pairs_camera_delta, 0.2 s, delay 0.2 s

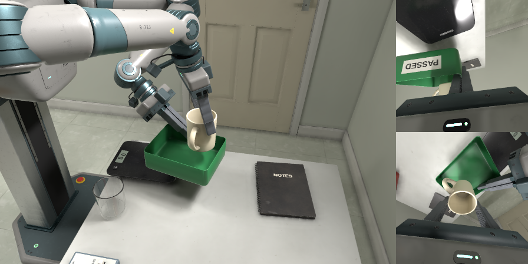R 19 -31 832, 23 73 64, -30 -57 76, 78. L -22 9 947, 71 69 12, 41 -54 73, 2. Camera 700, 0 -80 -60

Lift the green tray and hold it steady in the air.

R: position x=+0 y=+38 z=+30 rotation rx=-0.1 ry=+0.0 rz=-0.1 grip=-10 | L: position x=+0 y=-1 z=-1 rotation rx=-0.1 ry=+0.0 rz=+0.0 grip=-2
